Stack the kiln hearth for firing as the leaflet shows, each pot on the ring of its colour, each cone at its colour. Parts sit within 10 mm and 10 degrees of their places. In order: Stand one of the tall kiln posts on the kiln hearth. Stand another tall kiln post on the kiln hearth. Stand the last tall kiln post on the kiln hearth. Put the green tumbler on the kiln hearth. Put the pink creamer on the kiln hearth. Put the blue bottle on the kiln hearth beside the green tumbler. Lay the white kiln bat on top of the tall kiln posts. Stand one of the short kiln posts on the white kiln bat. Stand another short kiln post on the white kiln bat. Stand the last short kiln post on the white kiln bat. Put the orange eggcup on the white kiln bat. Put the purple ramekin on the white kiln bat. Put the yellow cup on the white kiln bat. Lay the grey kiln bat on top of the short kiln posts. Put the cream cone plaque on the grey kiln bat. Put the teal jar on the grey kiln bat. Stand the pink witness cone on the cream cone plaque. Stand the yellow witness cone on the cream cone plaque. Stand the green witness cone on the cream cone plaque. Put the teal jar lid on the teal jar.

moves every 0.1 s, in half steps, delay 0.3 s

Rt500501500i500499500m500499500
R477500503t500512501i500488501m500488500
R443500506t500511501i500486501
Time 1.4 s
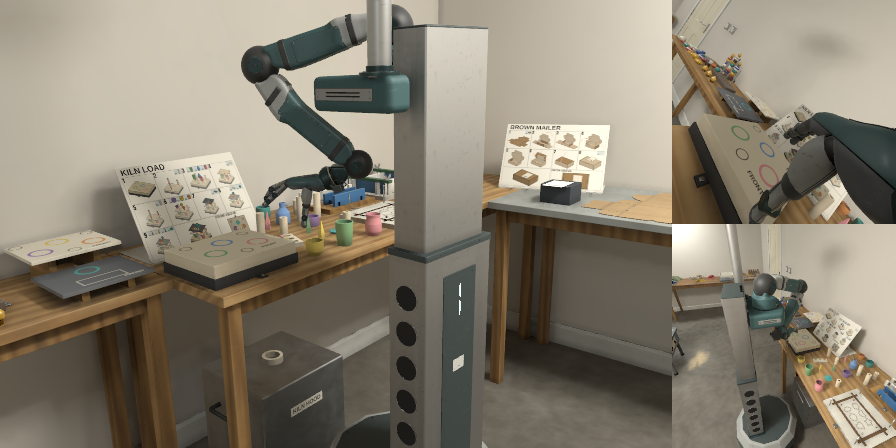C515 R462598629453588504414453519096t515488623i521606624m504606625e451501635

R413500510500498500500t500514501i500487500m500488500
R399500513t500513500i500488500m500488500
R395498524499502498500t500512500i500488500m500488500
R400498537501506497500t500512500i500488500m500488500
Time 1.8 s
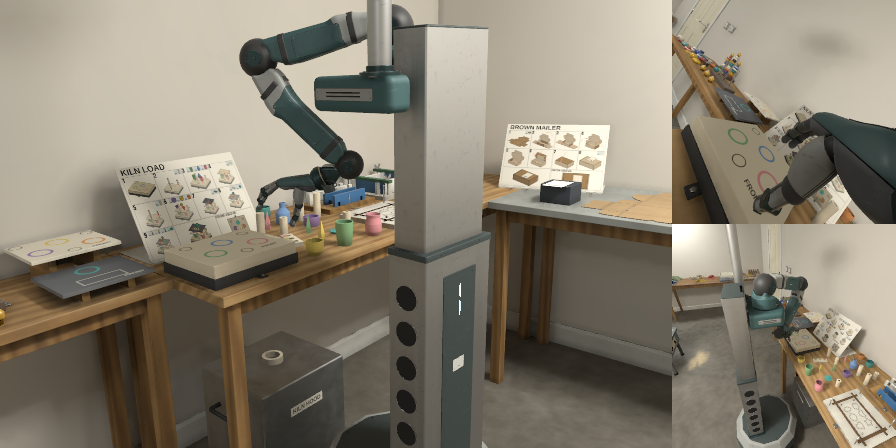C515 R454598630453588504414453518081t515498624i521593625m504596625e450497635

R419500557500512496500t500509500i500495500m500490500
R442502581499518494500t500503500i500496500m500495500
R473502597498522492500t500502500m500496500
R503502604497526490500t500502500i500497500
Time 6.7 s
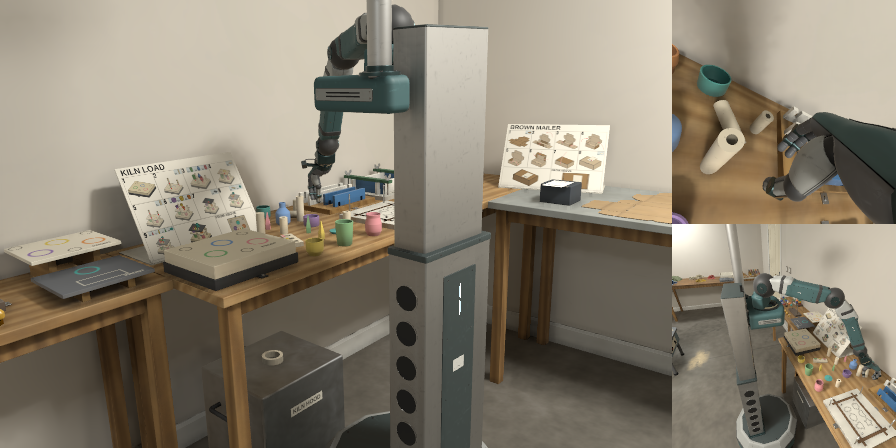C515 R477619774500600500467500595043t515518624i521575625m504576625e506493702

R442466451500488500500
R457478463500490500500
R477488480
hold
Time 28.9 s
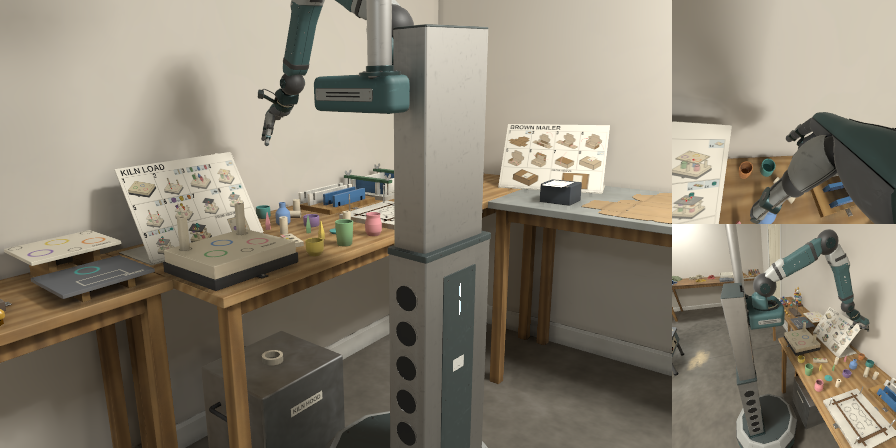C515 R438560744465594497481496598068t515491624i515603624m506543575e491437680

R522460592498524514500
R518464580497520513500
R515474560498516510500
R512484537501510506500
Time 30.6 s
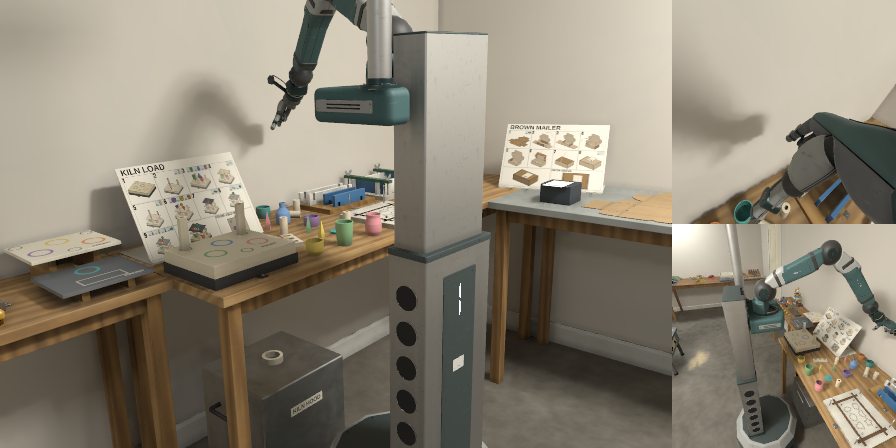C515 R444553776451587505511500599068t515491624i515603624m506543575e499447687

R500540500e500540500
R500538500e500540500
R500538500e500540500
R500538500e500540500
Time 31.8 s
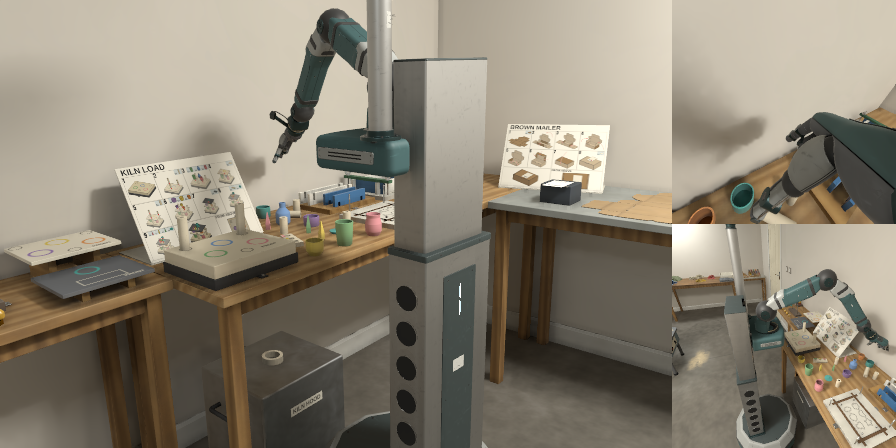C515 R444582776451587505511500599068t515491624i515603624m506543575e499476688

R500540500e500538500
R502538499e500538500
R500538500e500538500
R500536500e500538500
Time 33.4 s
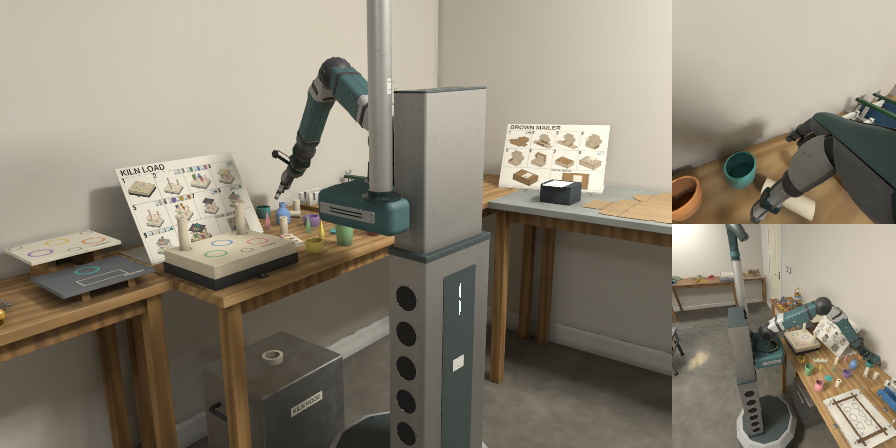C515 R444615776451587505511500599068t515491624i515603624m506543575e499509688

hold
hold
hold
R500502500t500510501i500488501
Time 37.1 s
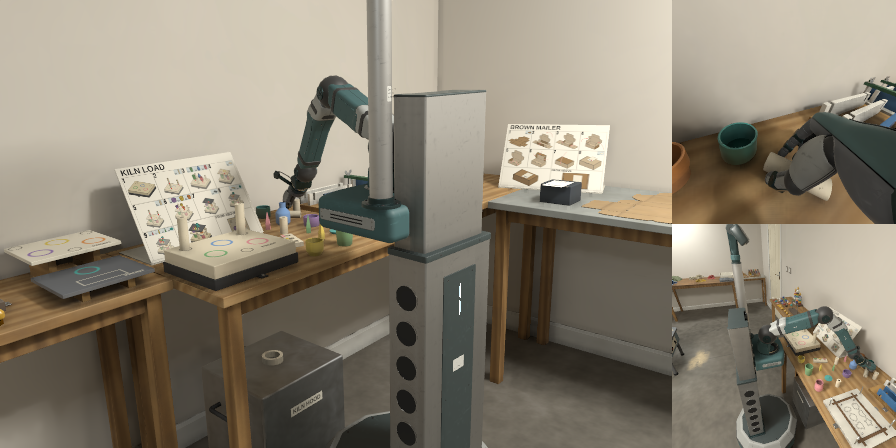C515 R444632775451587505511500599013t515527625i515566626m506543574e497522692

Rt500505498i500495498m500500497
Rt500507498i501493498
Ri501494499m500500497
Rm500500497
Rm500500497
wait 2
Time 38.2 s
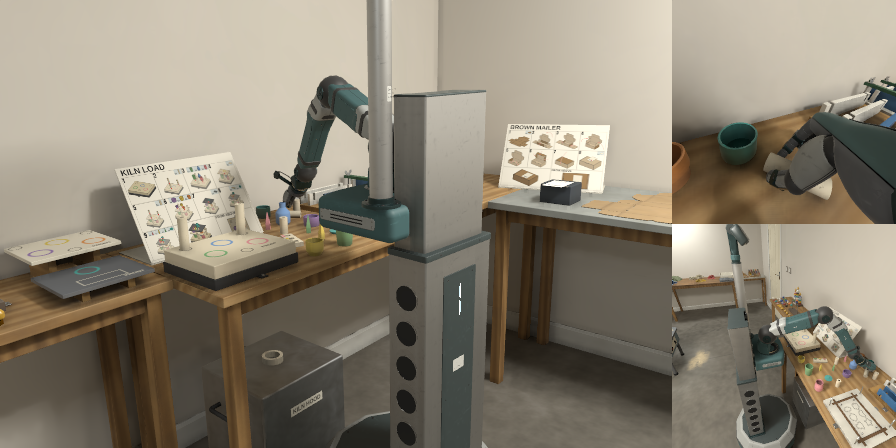C515 R444632775451587505511500599011t515528624i515564626m506543569e497522692

R530456496500500496500
R532462497501496493500
R530472498501494488500
R528480497502490486500
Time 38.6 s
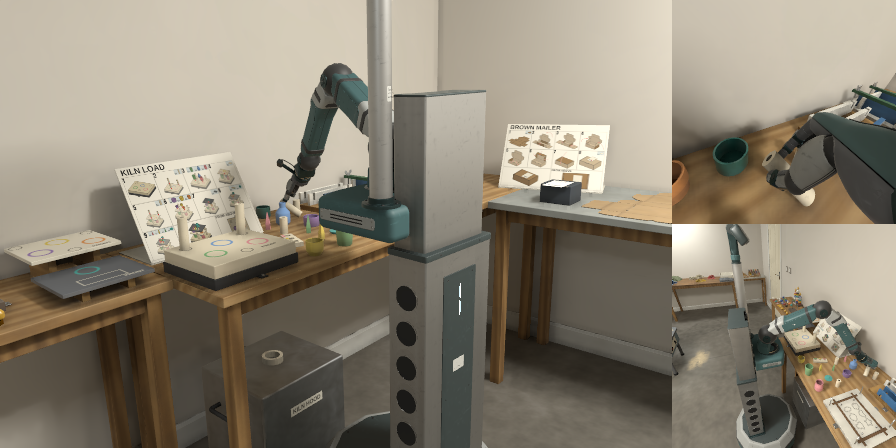C515 R449620775451587507513500599011t515528624i515564626m506544568e500513689

R523486497503488483500
R521490496501488484500
R517492498502488486500
R515494499502488486500
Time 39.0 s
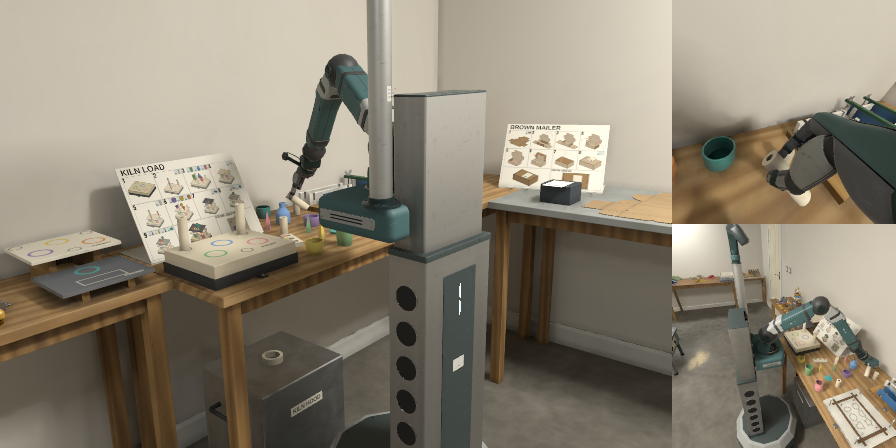C515 R456615774458591505507497600011t515528624i515564626m506544568e504507686

R515494499502486486500
R513492500502486486500
R509490500502486486500
R506490499500486487500
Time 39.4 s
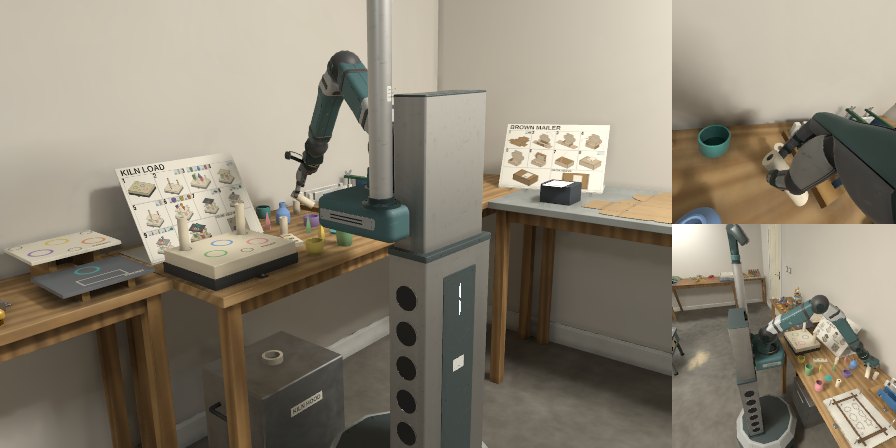C515 R460614773468595503497496600011t515528624i515564626m506544568e505504685

R502488499500486487500
R500486500501486488500
R498484501501486488500
R498484501501486488500
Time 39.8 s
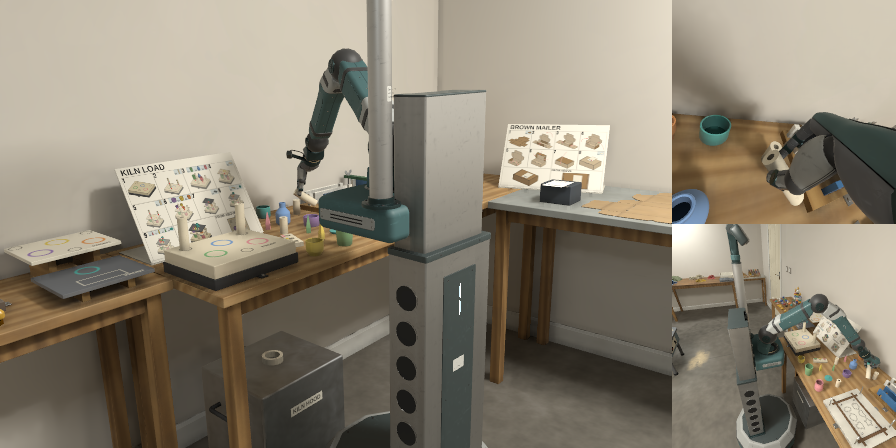C515 R462612773479598501486496599011t515528624i515564626m506544568e506503684

R497486499501484488500
R497486499501484488500
R498486501501486488500
R498486501501486488500
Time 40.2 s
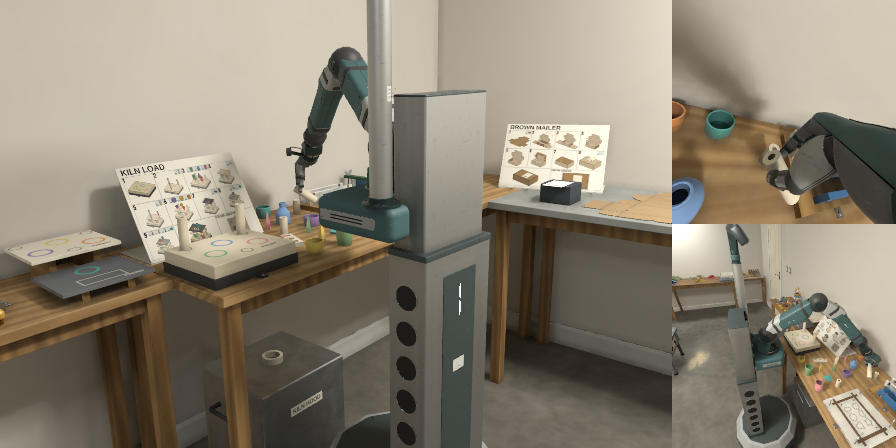C515 R462609773487599500475497597011t515528624i515564626m506544568e506502684

R497488499502486490500
R497488499502488490500
hold
R500496500499498498500t502506499
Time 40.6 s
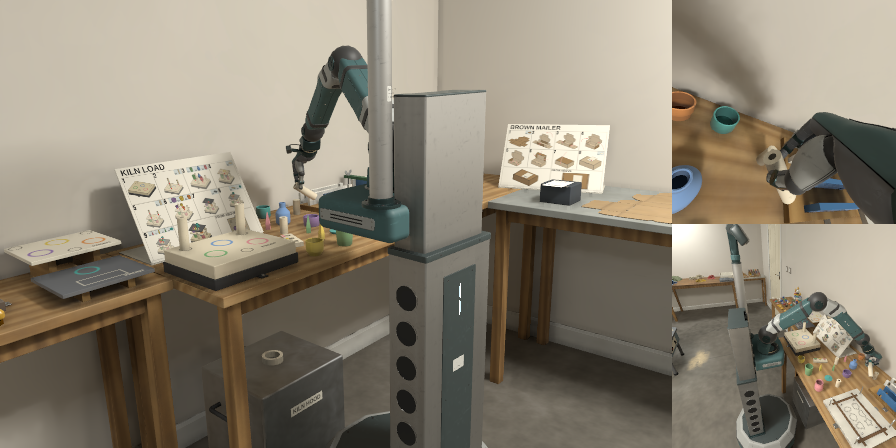C515 R462606773496600500464499593011t515528624i515564626m506544568e506501683

hold
R500500500
hold
hold
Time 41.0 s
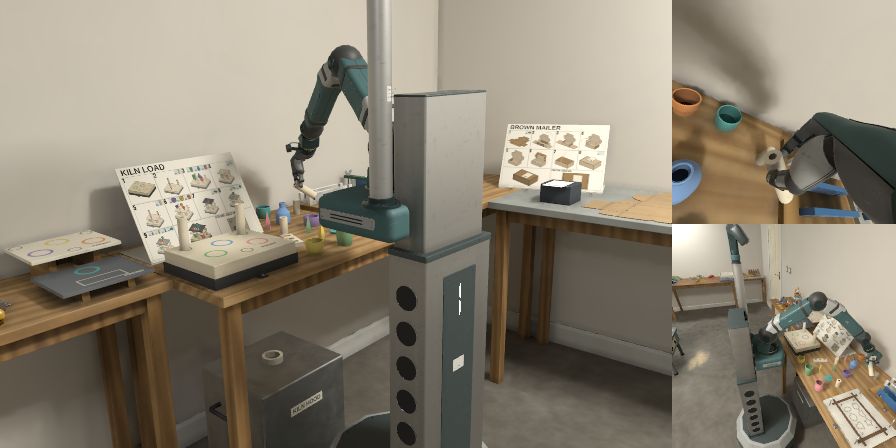C515 R462605773500600500460500592011t516528624i515564626m506544568e506501682

hold
Rt500509498i501491497m500500499
Rm500500497
Ri501491497
Rm500500497
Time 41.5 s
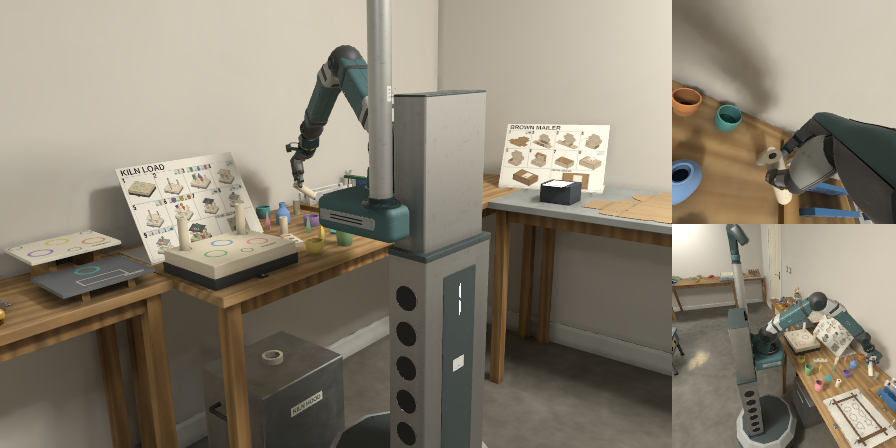C515 R462605773500600500460500592011t516528625i515564626m506544568e506501682

hold
hold
R509478482
R519456461
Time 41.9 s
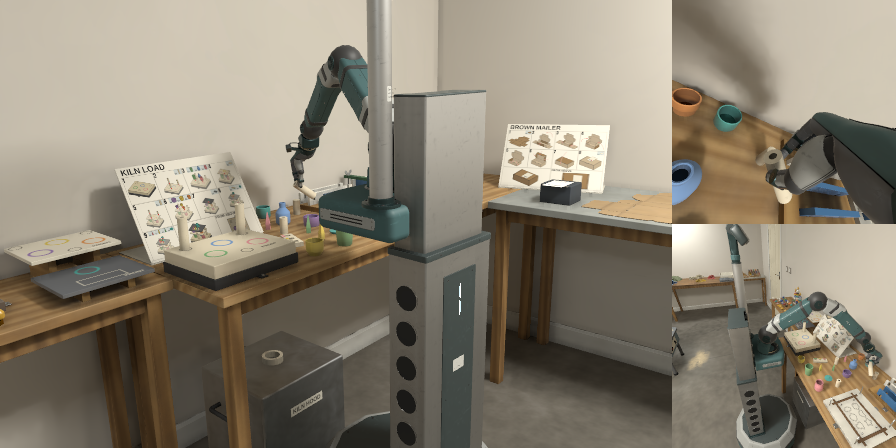C515 R462605773500600500460500592011t516528625i515564625m506545564e506501682

R524444450
R524444450
R520456461
R514468470
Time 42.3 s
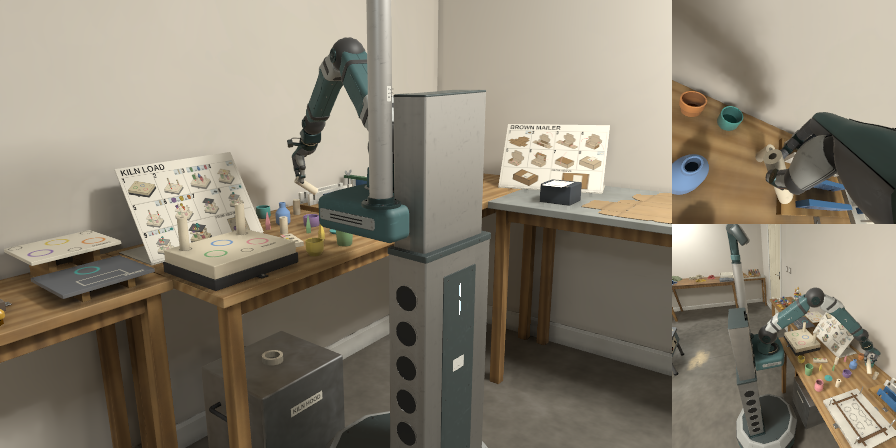C515 R464599767500600500460500592011t516528625i515564625m506544564e508496679

R508482485
hold
hold
hold
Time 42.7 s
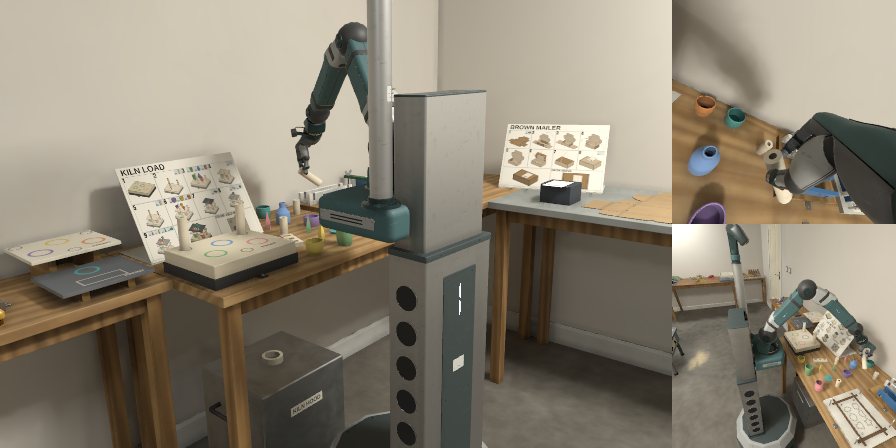C515 R468590759500600500460500592011t516528625i515564625m506544564e512487669

Rt499509498m500501499
B496500506
R500500500 B488500517
B480499529
R502496495 B472499540
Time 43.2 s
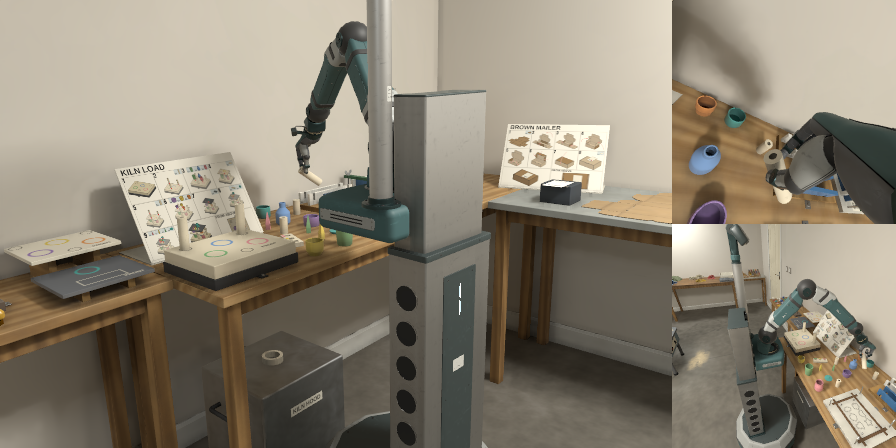C515 R468590759500600500460500592011t516528625i515564625m506545563e512486669

R499498498 B465499548
B459498557
R501498497 B454497566
B451497571
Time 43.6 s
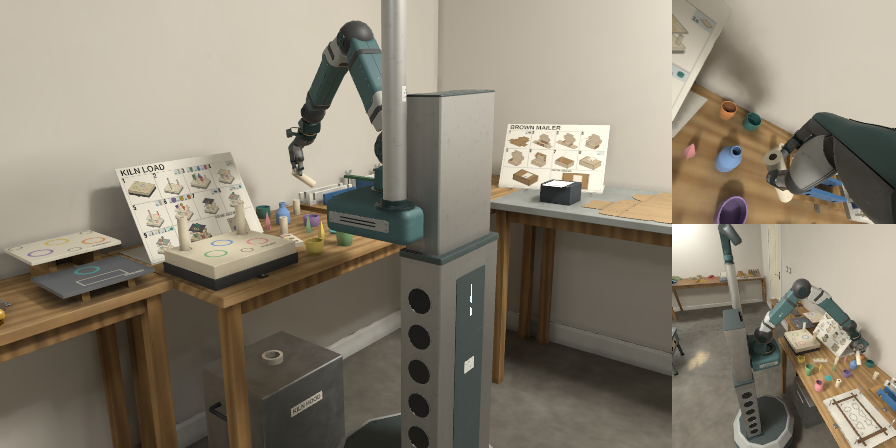C515 R462590747500600500453500588011t515528625i515563625m506545563e513486660

B448496573
B446496576
B446496575
B447496573
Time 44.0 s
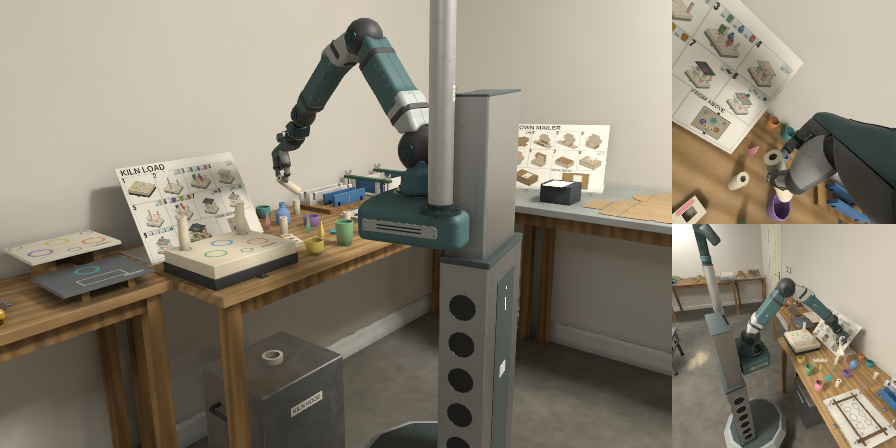C515 R452590715500600500436500577011t515528625i515563625m506545563e519486641

B450497570
B454497564
B458497559
B464498550
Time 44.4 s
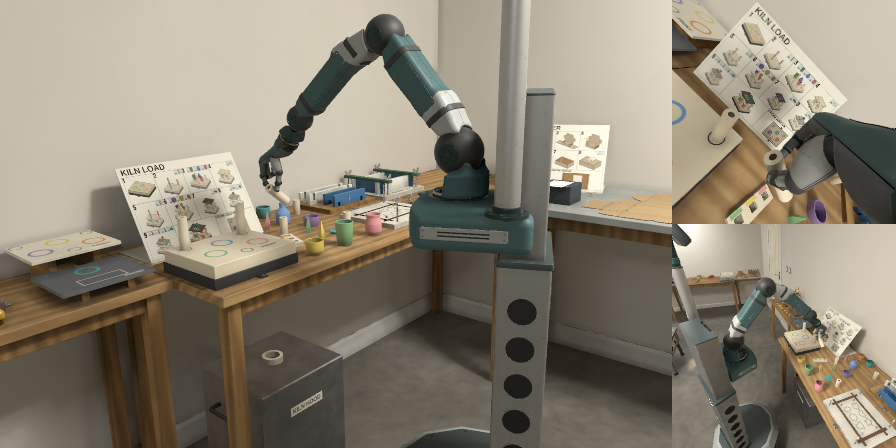C515 R448590676500600500420500560011t515528625i515563625m506545563e531486619

B471498539
R497500504 B479499529
B487499518
R499502503
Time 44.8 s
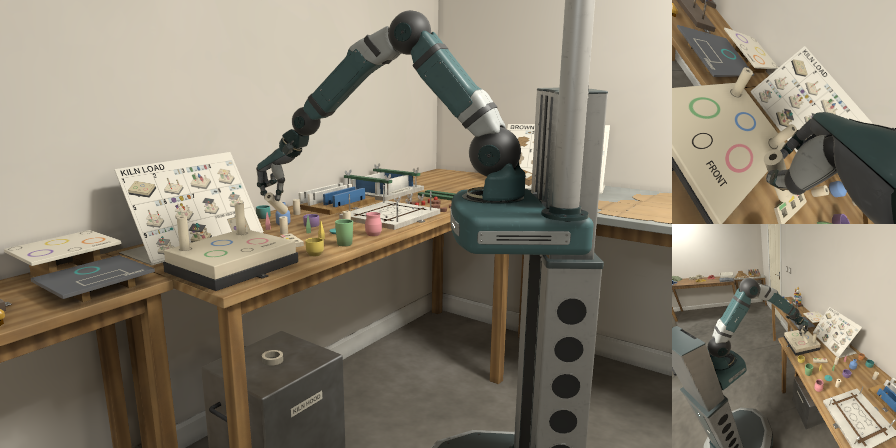C515 R452590645500600500410500544011t515528625i515563625m506545563e544486605

hold
hold
R500498500
hold
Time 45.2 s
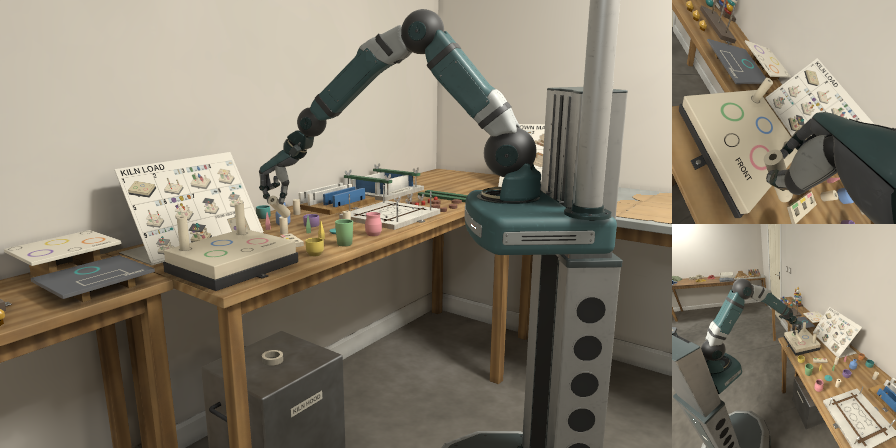C515 R455590636500600500408500539011t515528625i515563625m506545563e549486601

hold
hold
hold
hold
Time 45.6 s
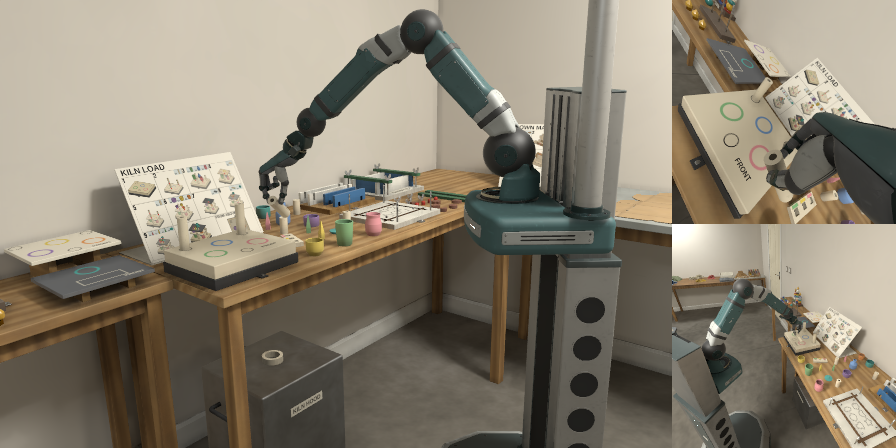C515 R455590636500600500408500539011t515528625i515563625m506545563e549486601

R496502496495508507500
R489504492489518514500t501510498
R487504491487522518500
R486504489485524519500
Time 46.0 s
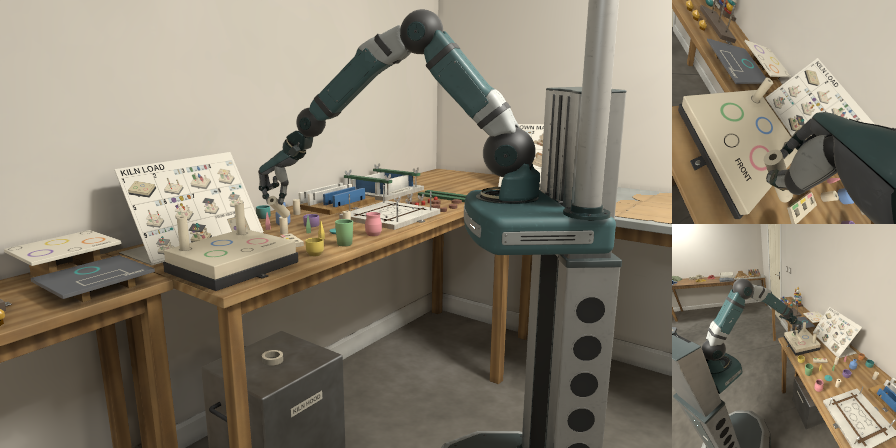C515 R455590636500600500408500539011t515528625i515563625m506545563e549486600

R485506488483524520500
R485506488483524520500
R486506489481522521500
R487506488481522521500
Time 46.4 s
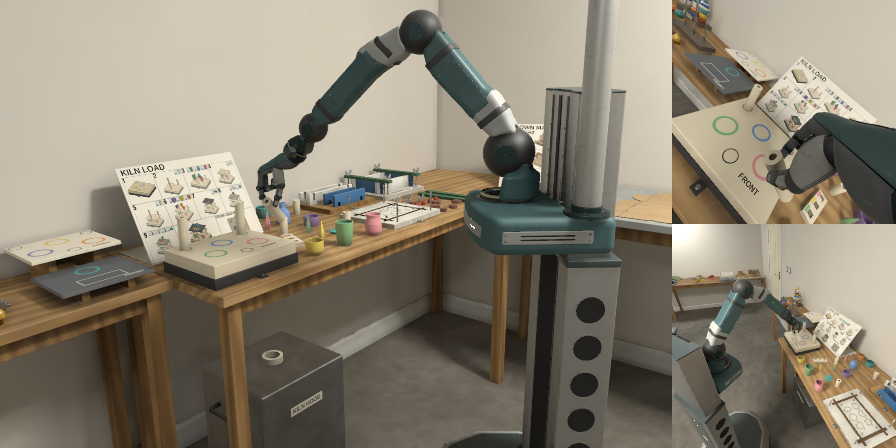C515 R451590634487599491416494553011t515529625i515564625m506545563e549486600

R485506488481522521500
R485506488480520522500
R485508488480520522500
R485508488480520522500
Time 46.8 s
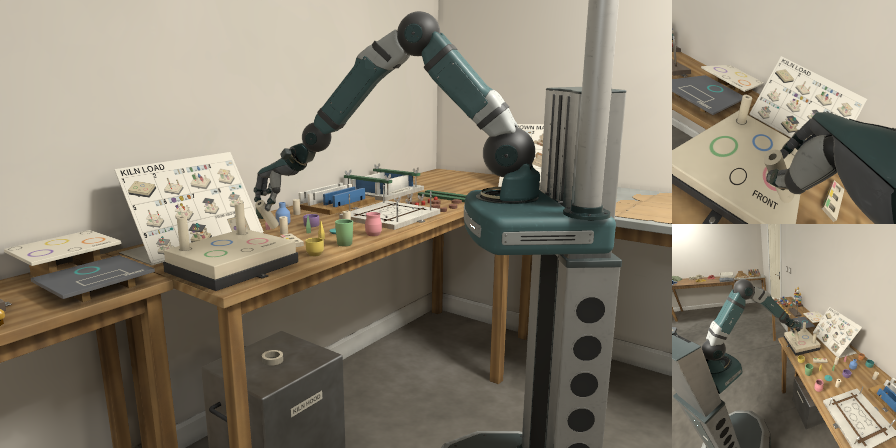C515 R447592631470593482428490568011t515529625i515564625m506545563e547487600

R485508488478518522500
R485506488478518522500
R486508489478516522500
R486508489479514520500
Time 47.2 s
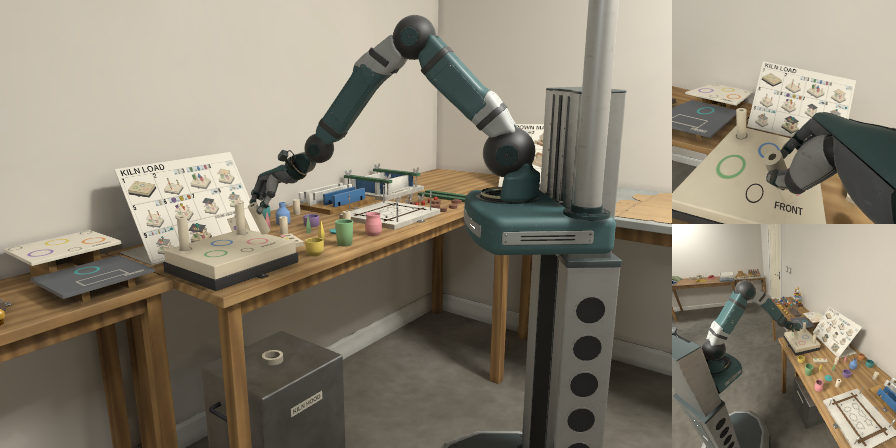C515 R443593628451583474441491580011t515529625i515564625m506545563e544489600

R488506490481512516500
R494504492486508512500
R497502495
hold
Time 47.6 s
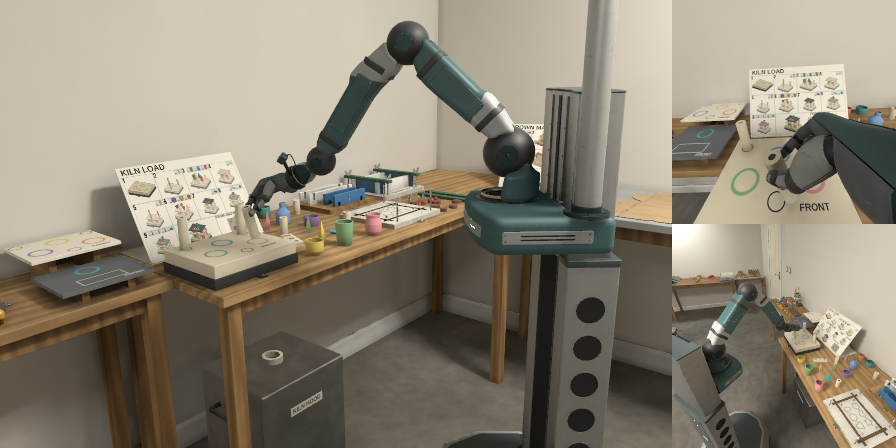C515 R439594625435569468453496588011t515529625i515564625m506545563e541492600

R500500500500500500500
hold
hold
R504506503503500505500
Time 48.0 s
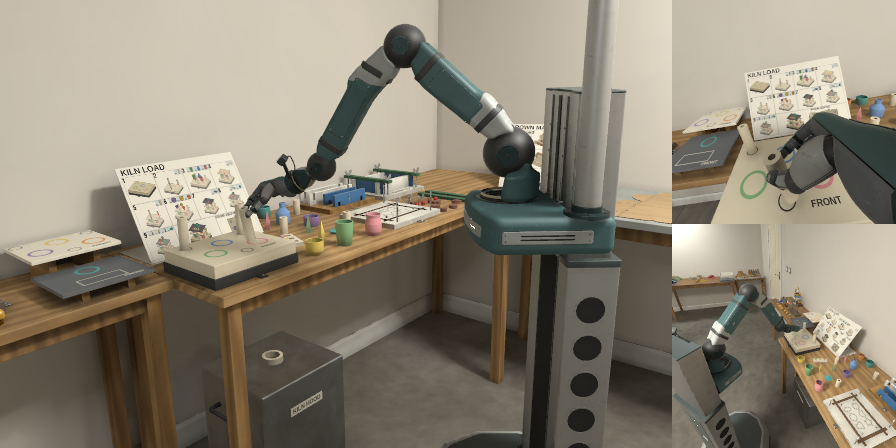C515 R438595624430563466456500590011t515529625i515564625m506545563e539494599

R506512504506498508500
R507516501506498508500
R507516501506498508500
R504518500
R502516499501500502500
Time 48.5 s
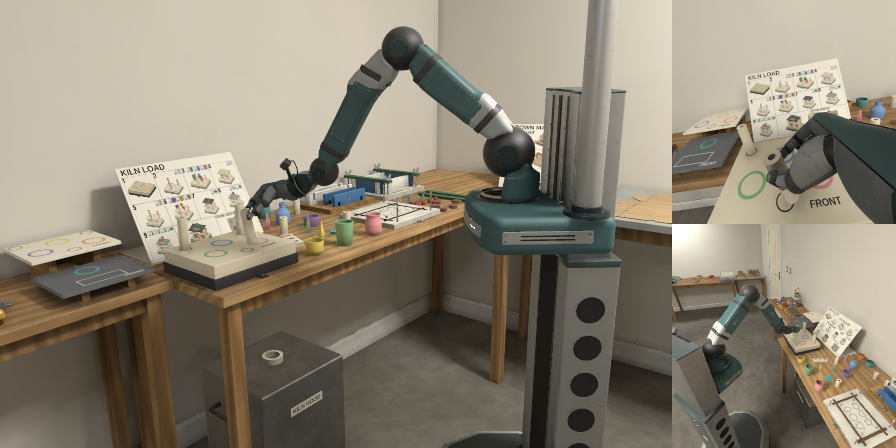C515 R439596624428562468456495590011t515529625i515564625m506545563e538495600

R502510499
hold
hold
hold
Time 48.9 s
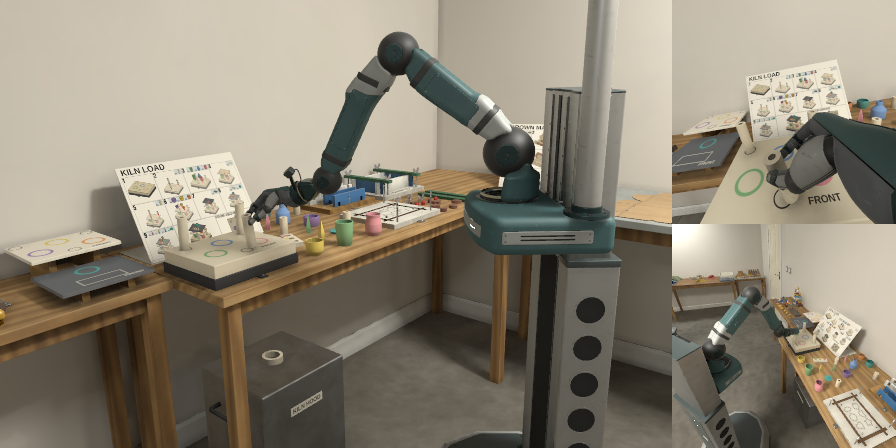C515 R439600624427560469456492589011t515529625i515564625m506545563e536498601

Rt501505499i501496499
Rt500499500i500499500
Rt500498500i500502500
Rt500496500i500504500
Rt500491500i500510500m500500502
Rm500498507
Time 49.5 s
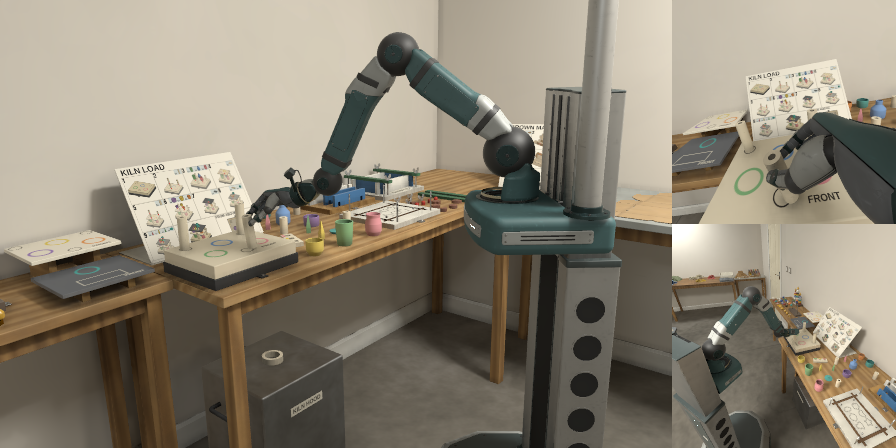C515 R439600624426560469456492589012t515528625i515565625m506545563e536498601

Rt500495500i500505500m500498507
Rm500499507
Rm500500505
Rm500500504
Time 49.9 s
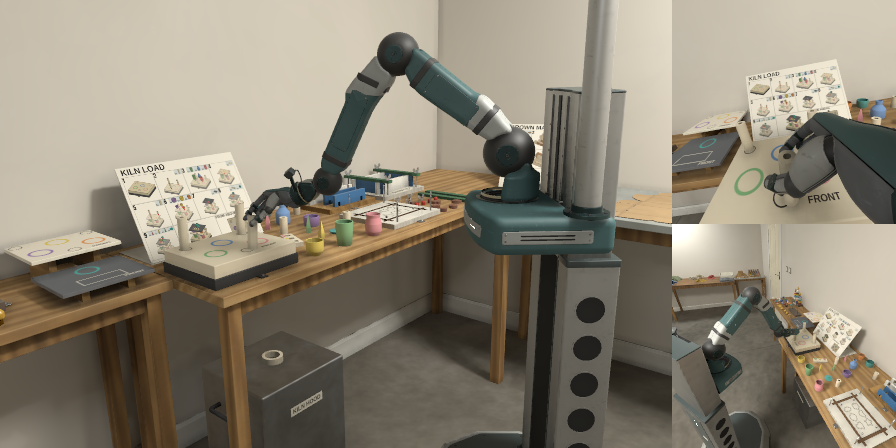C515 R439600624426560469456492589024t515520625i515573626m506545565e536498601

hold
hold
hold
hold
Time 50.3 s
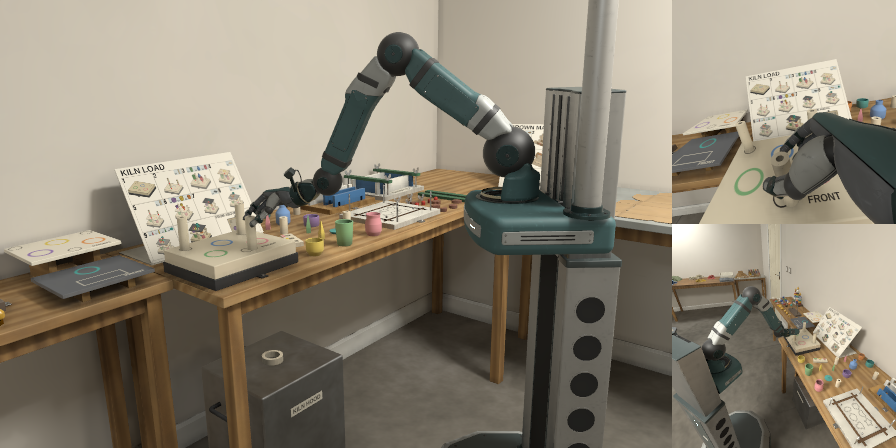C515 R439600624426560469456492589025t515519625i515574625m506543573e536498601

hold
hold
hold
hold
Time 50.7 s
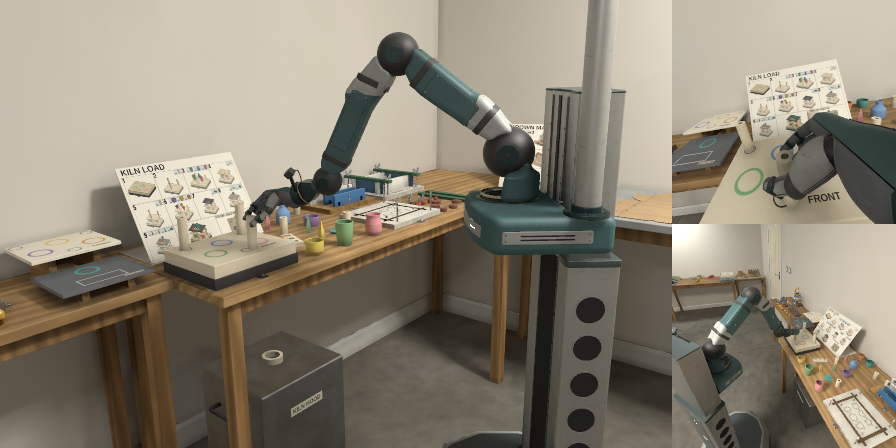C515 R439600624426560469456492589025t515519625i515574625m506543574e536498601

hold
hold
hold
hold
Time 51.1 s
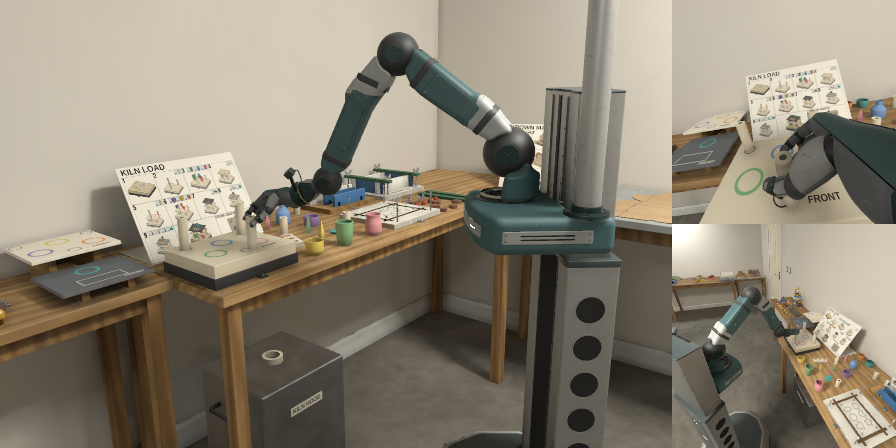C515 R439600624426560469456492589025t515519625i515574625m506543574e536498601

hold
hold
hold
R500482500
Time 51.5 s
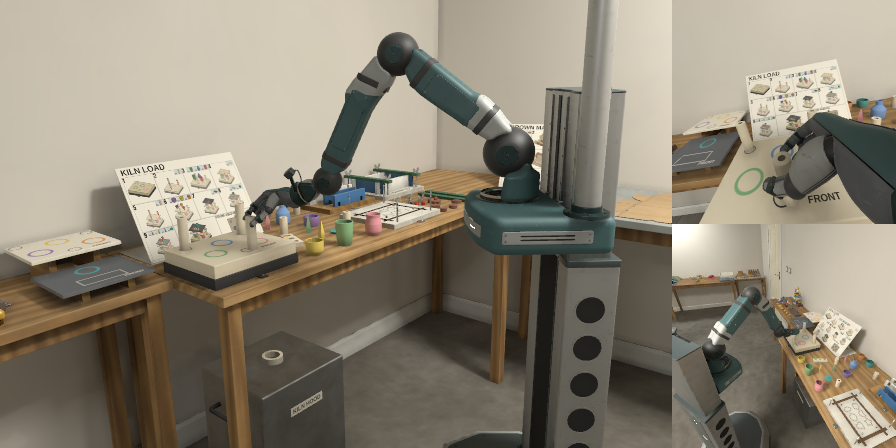C515 R439600624426560469456492589025t515519625i515574625m506543574e536498601

R500464500
R500464500
R500472500
hold
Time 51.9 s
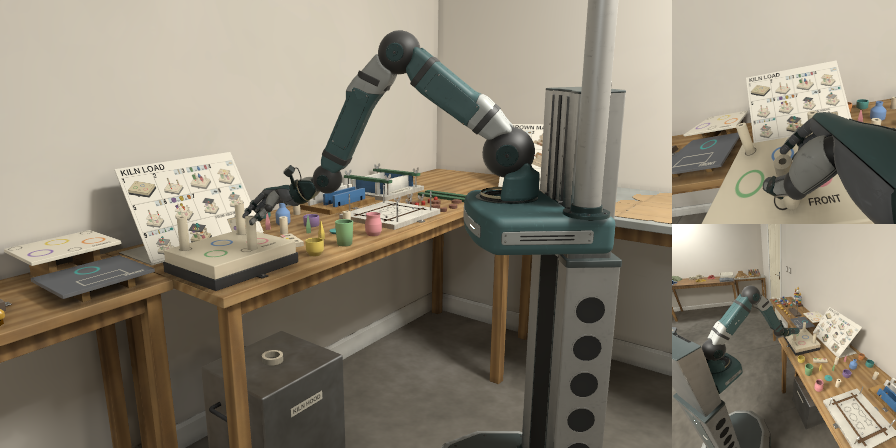C515 R439597624426560469456492589025t515519625i515574625m506543574e536497601

R500496500
hold
hold
Ri500502500m500500501
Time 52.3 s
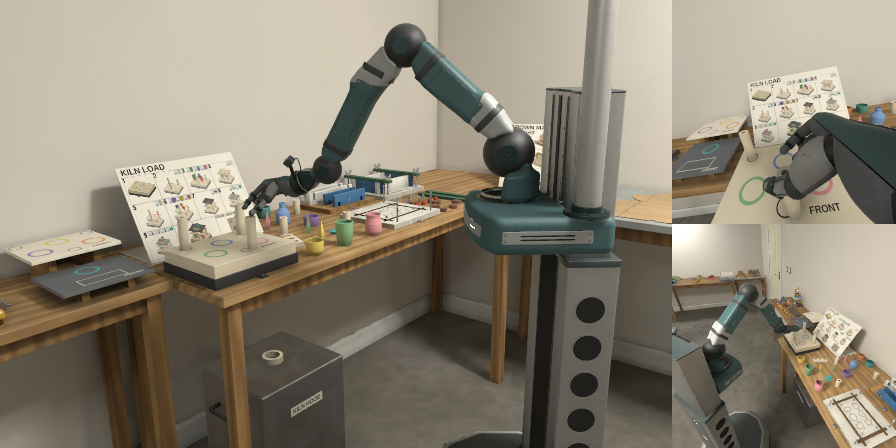C515 R439593624427560469456492589025t515519625i515574625m506543574e540493600

Rt500493501i501510502m499501512
Rt500482501i503517502m498510532
Rt500474499i505525499m498538547
Rt501476497i505520497m498559537
Ri503514497m500552517
Rm500528502
Rm500510499
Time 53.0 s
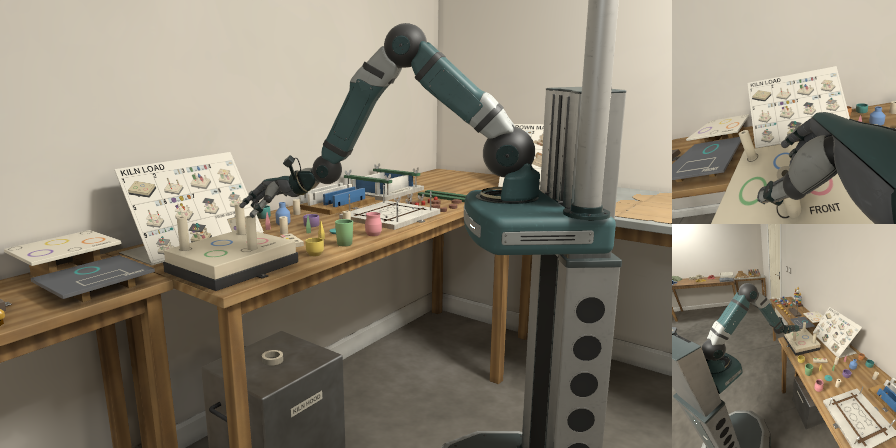C515 R439593624426560469456492589056t515502626i518592627m505554608e540493600

hold
R505498497504498496500t500511501i500484501m500488500
R517494494512492487500m500488500
R527488491520488481500t500515501i500487500m500488500
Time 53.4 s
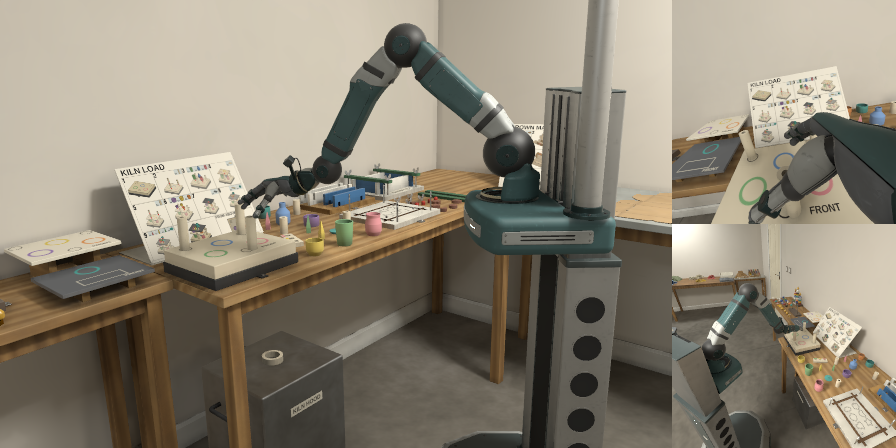C515 R439593624426560469456492589096t515488623i521606624m504605625e540493600

R529488490522484478500t500512500i500489500m500488500
R523488493523482475500t499512500i500487500m500488500
R517490494521482476500t500512500i500488500m500488500
R512490494522480478500t500511500i500495500m500494500
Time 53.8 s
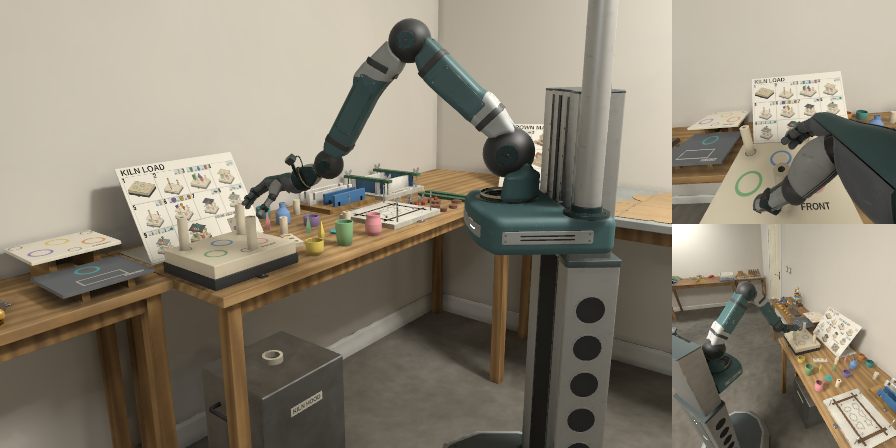C515 R443592623433569471450489586077t516500624i521590625m504594625e543490599

R508492494521478476500t500503500i500497500m500495500
R503492496521478476500t500503500m500496500
R497494499520478478500t500500499m500499500
R491494500519478479500t500505499i500496499m500499499
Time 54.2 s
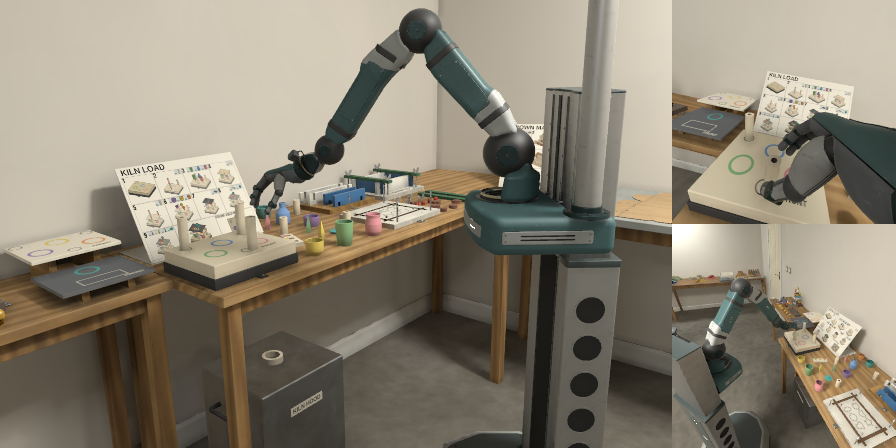C515 R448590622451584476436485576049t515514625i521577625m504580625e548485597

R487494500518476478500t500501500i500499500m500499500
R481496503518476478500t500504500i500497500m500497500
R478496505519474479500t500500501i500502501m500499501
R473496505517474480500
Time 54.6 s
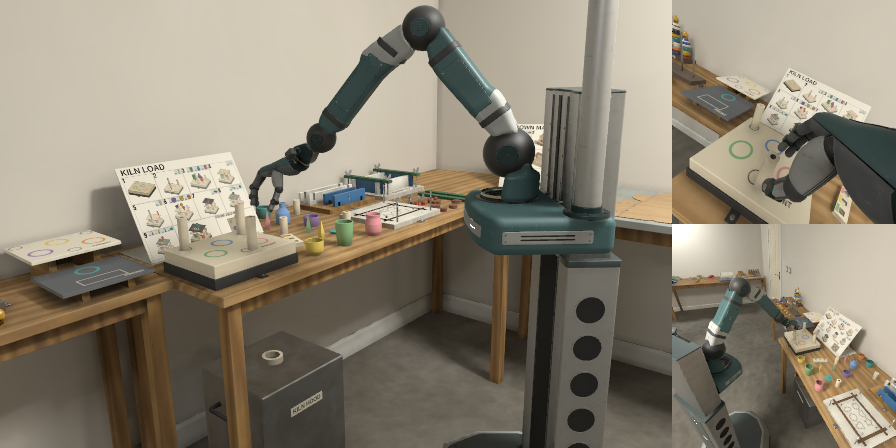C515 R448589622470594483422486561044t515517624i521575625m504577625e550485596

R469498505517474480500m500501500
R470500506513476482500t500499500
R474500506511482486500
R483498502505488493500
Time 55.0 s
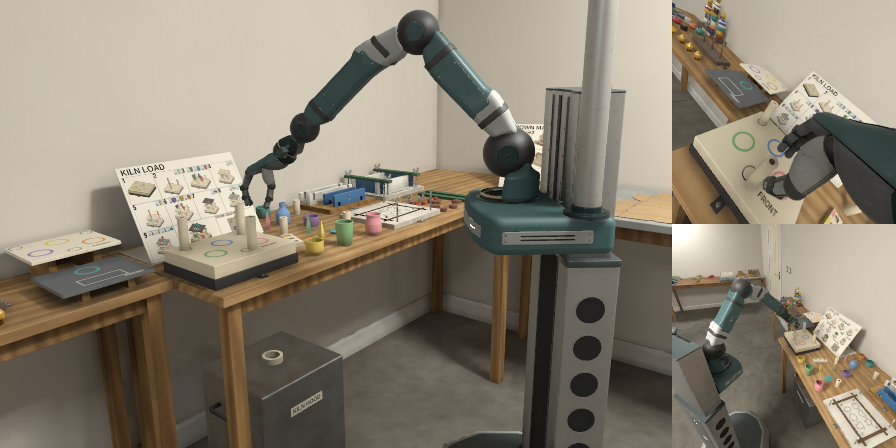C515 R444588623489599492410493543042t515519625i521575626m504576626e546487596

R493498499
R498500501
R499500503500500500500
hold
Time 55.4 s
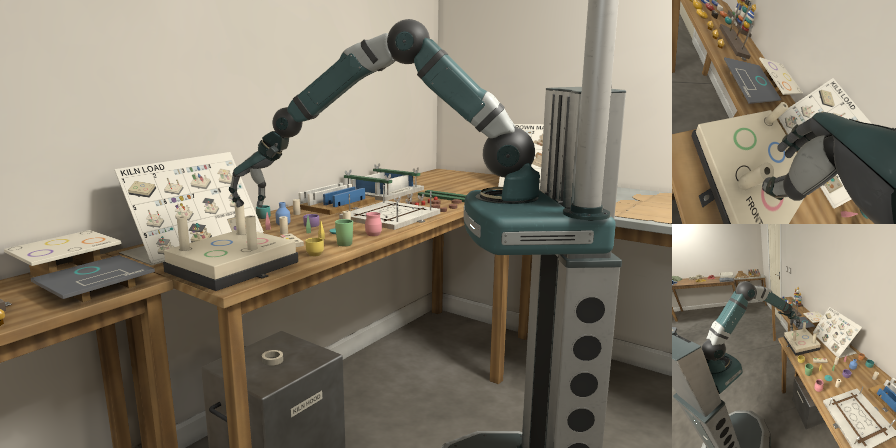C515 R439588624500600500404500530043t515518625i521575626m504576625e541492597

hold
hold
R500524500
R500548500
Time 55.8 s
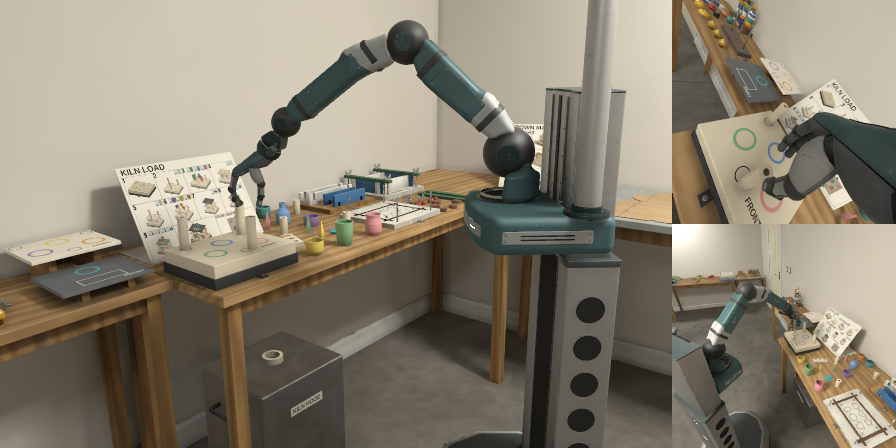C515 R439588625500600500404500529043t515518625i521575626m504576625e541492597

R500556500
R500552500
R502540499
R502528499
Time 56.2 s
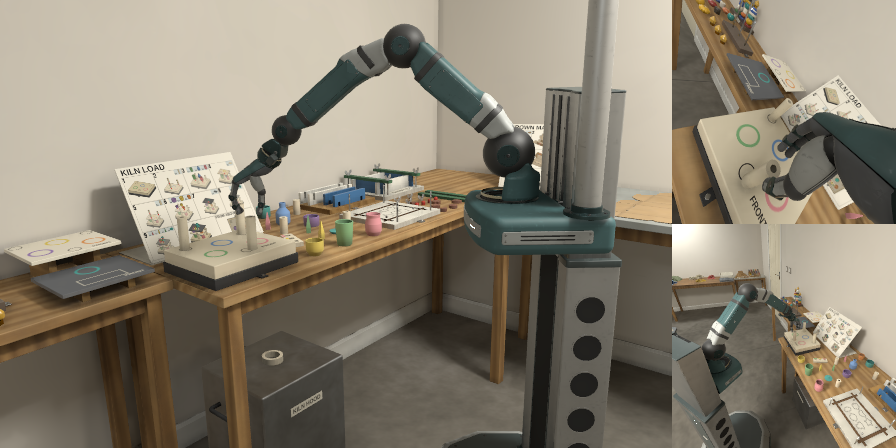C515 R439595625500600500404500529043t515518625i521575626m504576625e539494598

R500514500
hold
hold
hold
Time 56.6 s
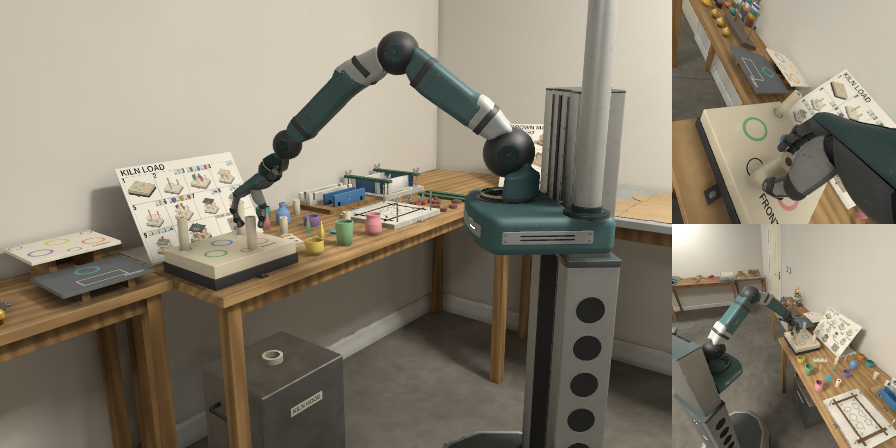C515 R439603624500600500404500529043t515518625i521575626m504576625e535497599

hold
Rt500506500i500493500m500495500
hold
Ri500493500m500495500
Rt500505500i500493500m500495500
Rt500505500i500493500m500495500
Rt500505500i500493500m500495500
